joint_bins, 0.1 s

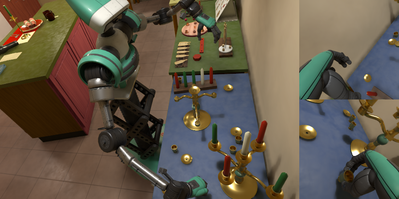R joints 13 45 10 60 77 -75 -78, 430 -517 64, 0 0 -100, 72 69 0, 23, tips 15 27 124, 24 64 126, 6 66 125, -9 40 60, -21 40 55. L joints 63 51 -41 117 63 -90 31, 479 166 399, 0 1 -100, -94 35 0, 73, tips 14 -3 124, 24 -91 126, 6 -91 125, -10 -40 66, -22 -39 59. Torso joints 342. Base. Camera 503 -862 1022, -29 65 -70, 96 20 -22

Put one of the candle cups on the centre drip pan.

124 131 129 141 132 118 128 21 128 128 128 128 128 128 128 128 128 128 128 128 128 128 127 128 128 128 128 128 128 128 195 128 128 128 128 128 128 128 128 128 128 128 128 128 128 128 128 128 128 128
